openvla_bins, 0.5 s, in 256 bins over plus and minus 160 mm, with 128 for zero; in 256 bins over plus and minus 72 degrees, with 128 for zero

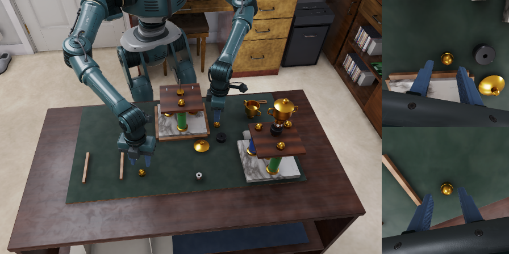R -170 118 1026, -1 66 75, 99 12 -9, 41. L 103 -48 1169, 0 65 76, -17 75 -64, 39. Base. Camera 925, -1 -66 -76

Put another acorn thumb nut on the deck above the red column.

128 128 128 128 128 128 94 129 141 139 128 128 128 90 128 128 128
